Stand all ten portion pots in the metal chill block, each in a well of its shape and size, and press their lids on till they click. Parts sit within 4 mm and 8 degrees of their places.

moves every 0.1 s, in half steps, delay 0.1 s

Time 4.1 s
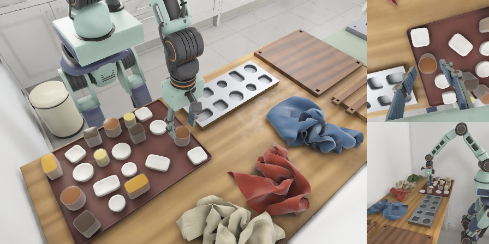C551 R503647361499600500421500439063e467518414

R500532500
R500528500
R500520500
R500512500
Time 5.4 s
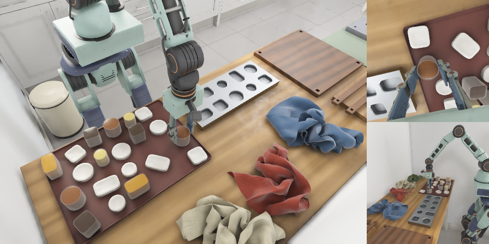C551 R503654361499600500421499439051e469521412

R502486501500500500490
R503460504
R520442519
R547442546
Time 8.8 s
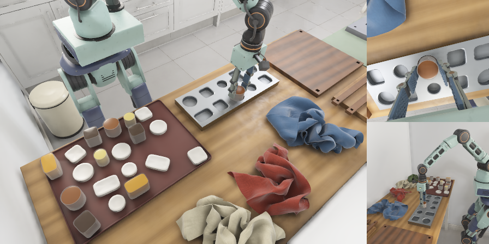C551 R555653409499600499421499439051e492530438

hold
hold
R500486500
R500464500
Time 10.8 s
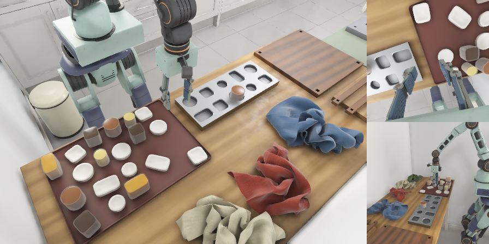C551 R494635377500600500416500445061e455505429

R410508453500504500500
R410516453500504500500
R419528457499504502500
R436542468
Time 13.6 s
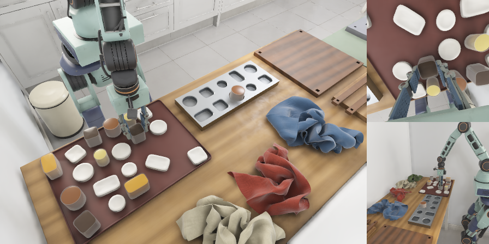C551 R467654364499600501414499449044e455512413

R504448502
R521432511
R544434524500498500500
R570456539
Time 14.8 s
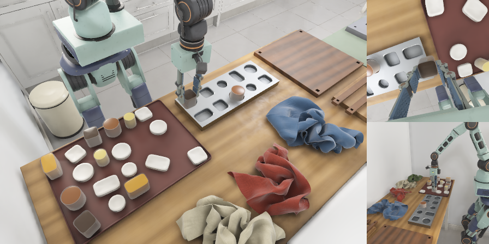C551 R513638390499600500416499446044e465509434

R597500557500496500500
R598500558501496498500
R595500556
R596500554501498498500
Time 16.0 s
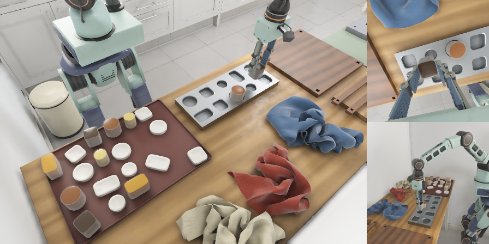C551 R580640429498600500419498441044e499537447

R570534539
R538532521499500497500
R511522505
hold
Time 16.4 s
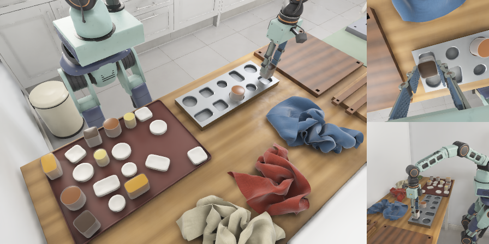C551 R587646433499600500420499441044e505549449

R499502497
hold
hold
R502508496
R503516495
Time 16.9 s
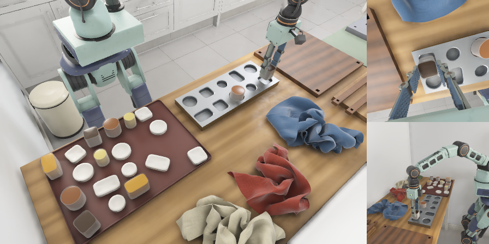C551 R587646433499600500420499441044e506549449

R502522496
R501522498
R500520500
R500518500
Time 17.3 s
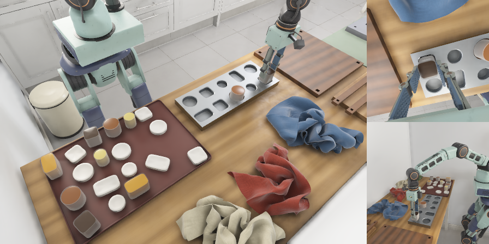C551 R587651432499600500420499441044e507552448

R500510500
hold
hold
R500502500499500502518
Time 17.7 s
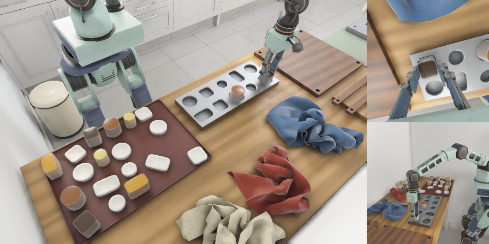C551 R587653432499600500420499441044e507552448

hold
hold
hold
hold
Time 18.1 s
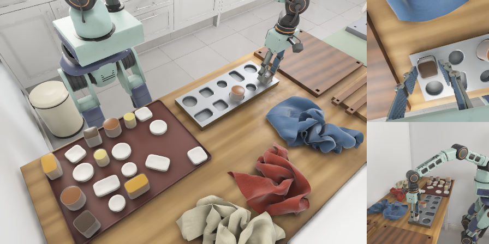C551 R587653432498600499420498441062e507553448

hold
R502486501
R502462501
R491440496
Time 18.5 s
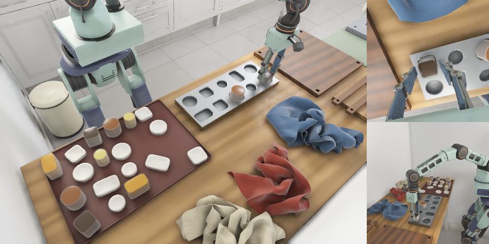C551 R587649432498600499420498441062e507552448

R474430489500496500500
R451442478500490500500
R423466466500488500500
R405486457500486500500
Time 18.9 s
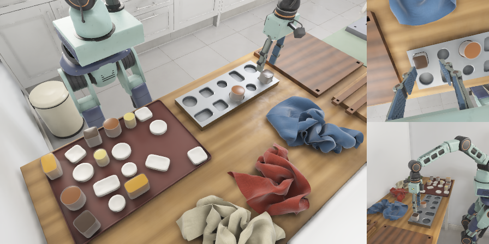C551 R577638427499600499423499436062e498536447

R402494455502486501500
R401498457501486503500
R399500456499486502500
R402500455499486502500
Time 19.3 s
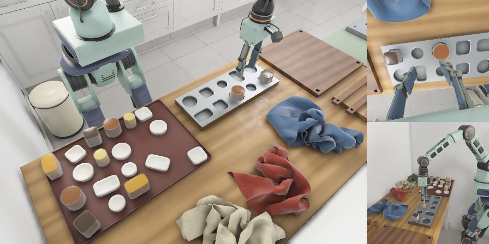C551 R552637417500600499432499427062e484521443

R403500456499486502500
R403500456501486503500
R402498455501486503500
R402500455499486502500
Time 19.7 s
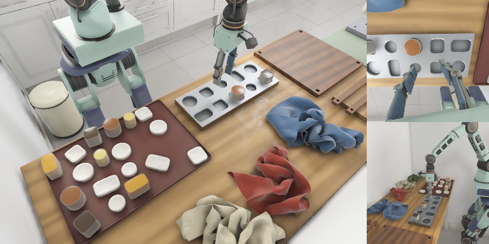C551 R533637408500600500439500421062e472512438

R402500455499486502500
R403500456499486502500
R402500455499486502500
R401500457500486500500
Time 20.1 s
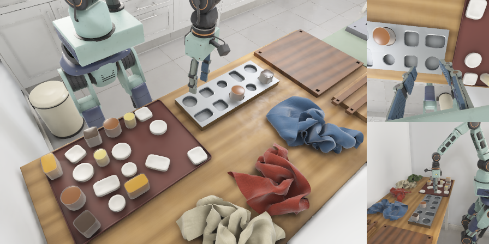C551 R509637397500600499450499414062e460506435

R402500458500486500500
R403500456501486503500
R400500455501486503500
R400500455499486502500
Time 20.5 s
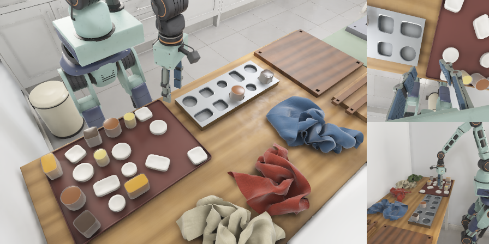C551 R490637389500600500458500409062e449502433

R402500455499486502500
R403500456499486502500
R403502456499486502500
R402506458499486502500
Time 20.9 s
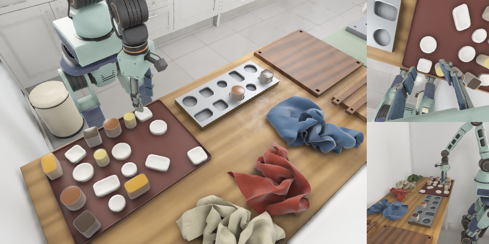C551 R468637379500600500468500405062e441501430

R402512455499486502500e485502481
R409522459499488502500
R425534467499490502500
R449538477499494502500
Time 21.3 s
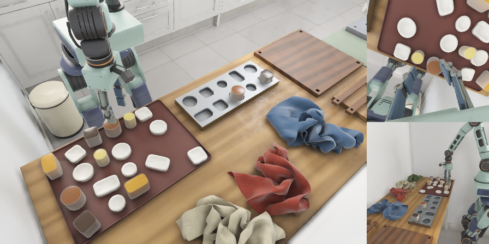C551 R449642371501600500477500403062e438503424

R479530489
R496518498
hold
hold
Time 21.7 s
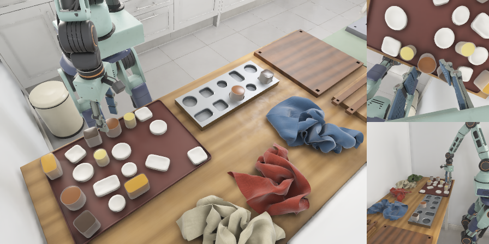C551 R446646370500600500478500402062e439504419

hold
R502506501499498502500
R501514503
R501522503
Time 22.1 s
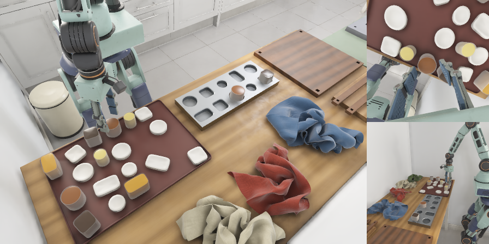C551 R446648370499600500479499402062e439505419

R499528502
R500528500
R500522500
R500512500
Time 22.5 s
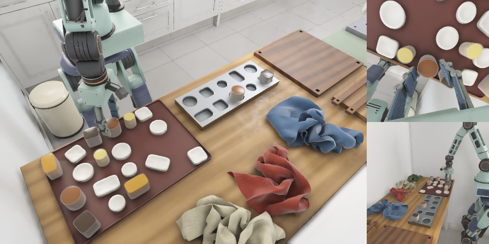C551 R446654370499600500479500402062e441507414

hold
hold
R500500500500500500460
R500500500500500500460
R500500500500500500460
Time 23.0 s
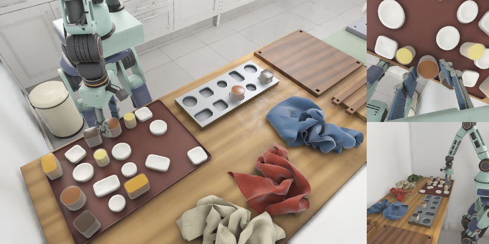C551 R446654370499600500479500402058e441508413

R500500500500500500460
R500500500500500500490
R500500500500500500490
R500496500500500500490
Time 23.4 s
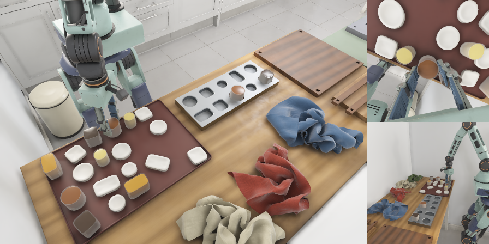C551 R446654370499600500479500402051e441508413

R500474500
R502450501
R509428504500502500500
R521420512502504501500
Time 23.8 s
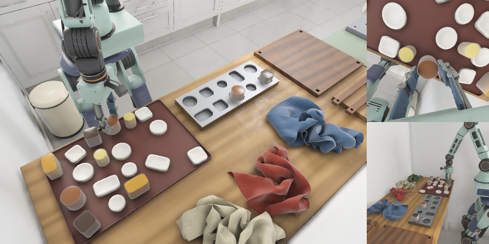C551 R446646370499600499479499402051e438503422

R550444529502506501500
R579476548500508500500
R593492555500508500500
R594496558501508498500
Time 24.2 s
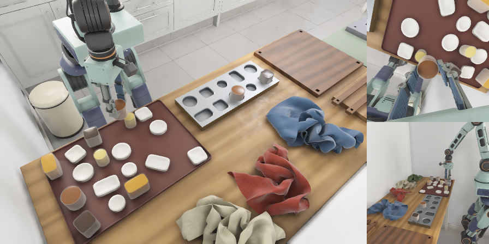C551 R459636378499600499474499403051e439500433

R594498558503510499500
R592500557503510499500
R592500557501508498500
R592500557501508498500
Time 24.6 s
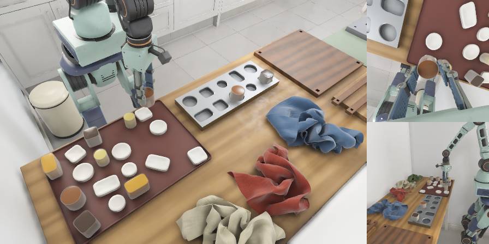C551 R479636390498600499467499406051e444500436

R592500557501508498500
R593500555501508498500
R590500556501510498500
R592500557501510498500
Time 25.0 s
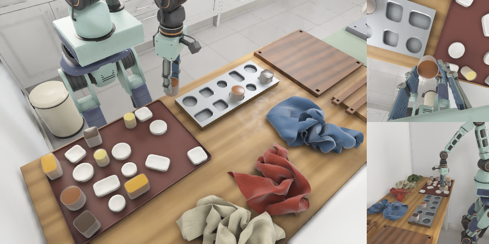C551 R500636402498600499461499408051e453502438

R591500554501508498500
R590500556501508498500
R590500556501508498500
R590498556501508498500
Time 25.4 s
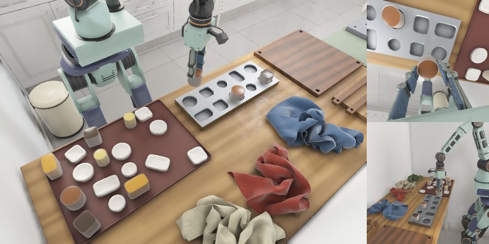C551 R520636415498600499455499411051e463506440

R593500555501508498500
R593500555500508500500e556530526
R590500556500508500500
R590500556499508497500
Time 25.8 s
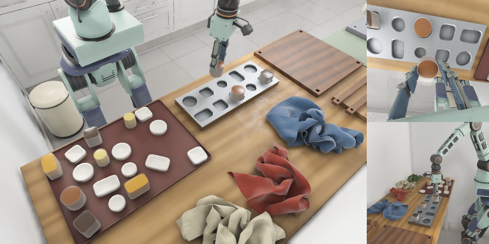C551 R540636427497600499449498414051e476513445

R590502556499510497500
R590504556501508498500
R592510557501508498500
R586518552501508498500
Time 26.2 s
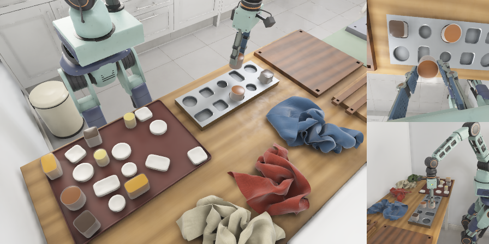C551 R563637441498600499443498418051e488524451

R572532545499506497500
R556542535499506497500
R531536518
R511524505
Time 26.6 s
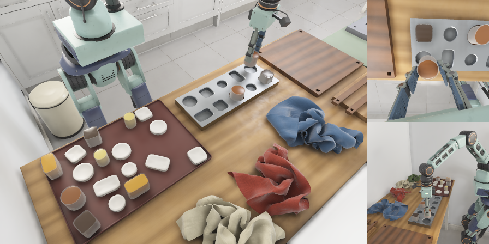C551 R575644449498600499439498421051e498535454

R499510497
hold
hold
hold
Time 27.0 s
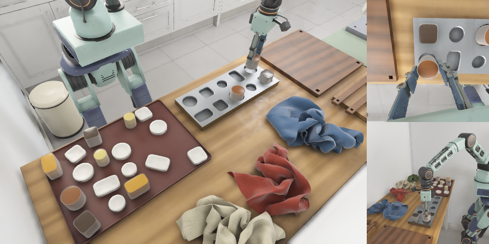C551 R575646448499600499439498421051e498536454

R501506498
R503516499
R503522499
R500524500
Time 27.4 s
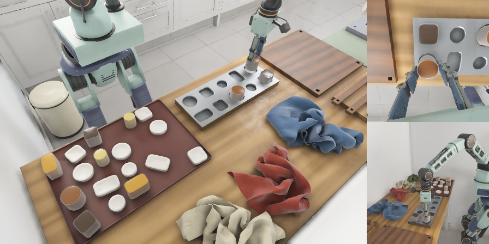C551 R576650448499600499439498421051e499537454

R500522500
R500518500
R500510500
hold
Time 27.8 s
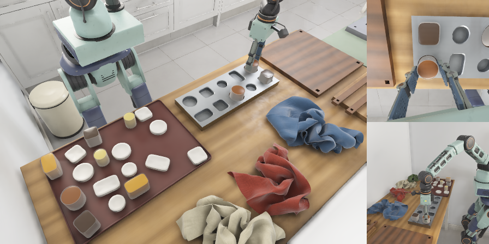C551 R576653448499600499439498421051e500539454

hold
R500500500500500500510
hold
hold
hold
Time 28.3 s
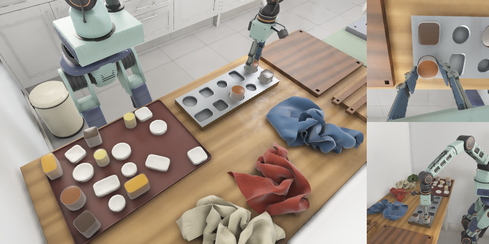C551 R576653448499600499439498421061e500539454

R500486500
R500460500
R491438496
R478426487
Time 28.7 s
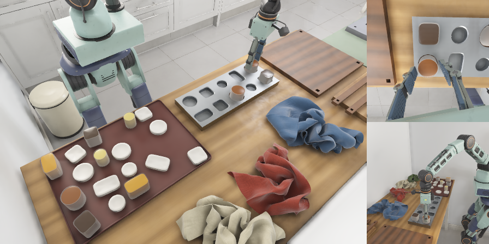C551 R575647448499600499439498421061e498535454

R452438471
R425464454502502501500
R408486443
R407496440499502502500
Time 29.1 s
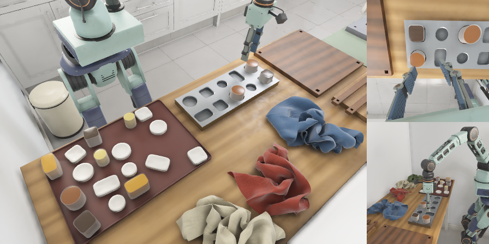C551 R562636440499600499439499421061e486521450

R408498443499502502500
R404498441
R404498441501502503500
R402500440499504502500
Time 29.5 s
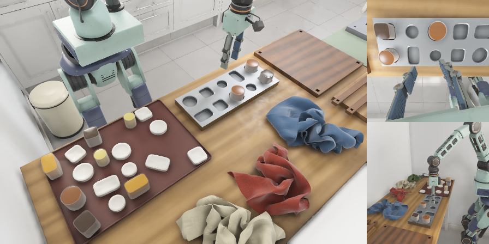C551 R539636426499600500438499422061e473511445

R404500441
R404500441499502502500
R404500441501502503500
R406500442
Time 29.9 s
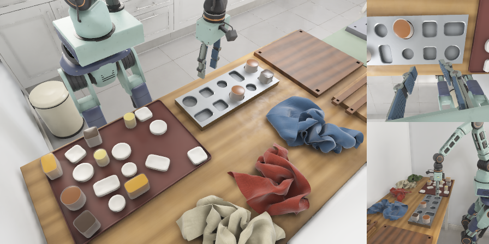C551 R520636415500600499436499423061e461505441

R404500441499502502500
R405500439
R406500442500502500500
R404500441
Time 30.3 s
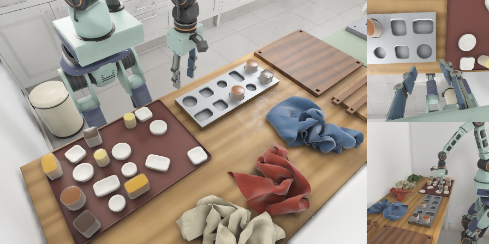C551 R499636402500600500435500424061e450502438

R402500440499504502500
R405502439
R404508441
R404512441499502502500
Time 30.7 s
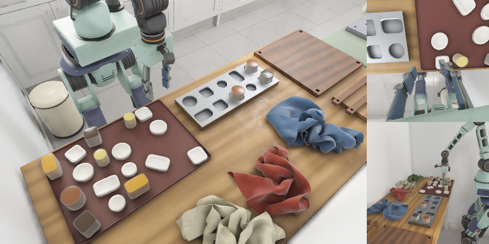C551 R478636389500600500434500425061e443500435

R413522446
R427538454499502502500e512514459
R452544471
R479532488
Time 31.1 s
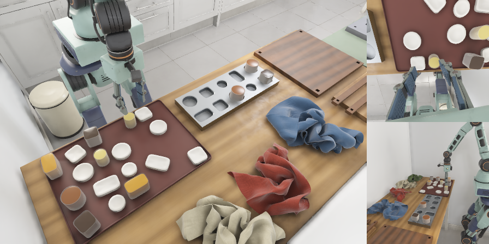C551 R460644378500600501433500426061e444503426

R495518497
hold
R502502501
hold
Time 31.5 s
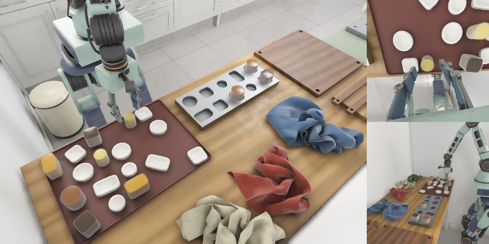C551 R459646378499600500433500426061e445504425

hold
R500506500500500500488
R502514501
R502524501
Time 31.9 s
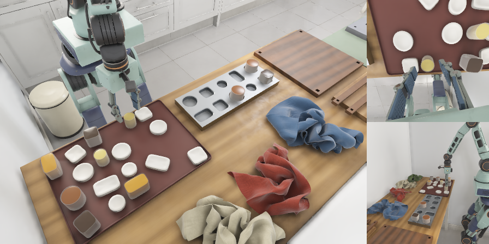C551 R459647378499600500433500426059e446504423

R500530500
R498528499
R500522500
R500512500
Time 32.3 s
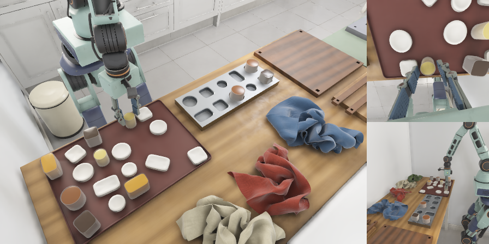C551 R460654378499600500433500426049e448507419

hold
hold
hold
R500500500500500500460
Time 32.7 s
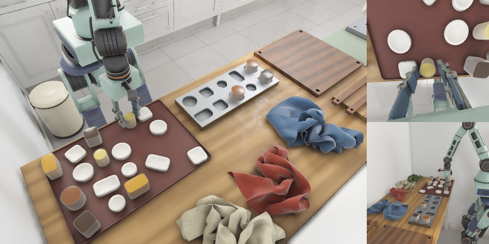C551 R460654378499600500433500426049e448507418

R500500500500500500460
R500500500500500500460
R500500500500500500463
hold
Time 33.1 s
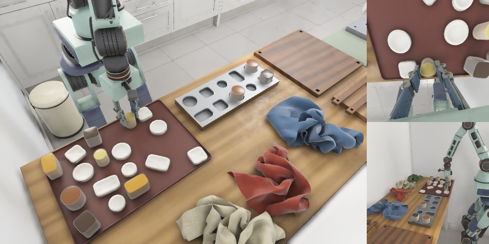C551 R460654378499600500433500426037e448507418

hold
R502486501
R505464503
R522444509
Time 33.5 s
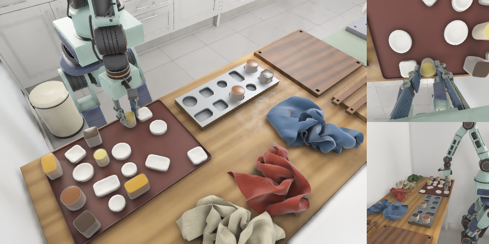C551 R460649378499600500433500426037e447505421

R549436518
R573444528
R589462536
R596478537
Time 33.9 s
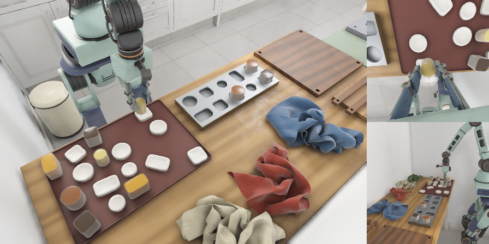C551 R477638384499600500433499426037e446502432

R599488538
R601494539
R599498538
R597500539
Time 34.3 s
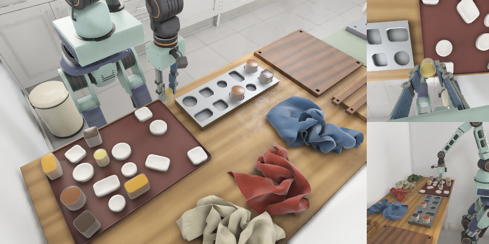C551 R496637392498600500433499426037e454504435

R601500539
R601500539
R599502538
R598500537
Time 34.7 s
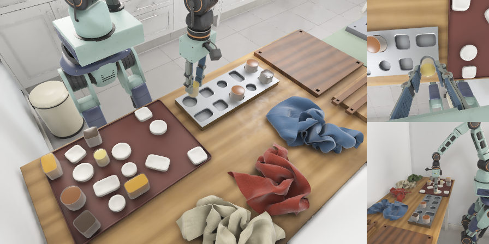C551 R518637400498600500433498426037e465508436

R599500538
R599500538
R598500537e554534518
R599500538
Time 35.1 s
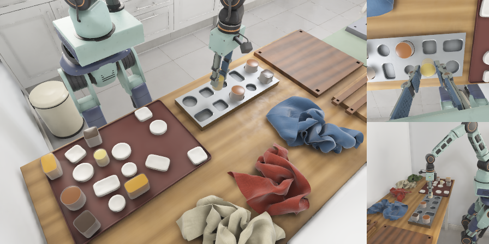C551 R543637410498600500433499426037e477515439

R598502540
R598504537
R598506537
R586518534
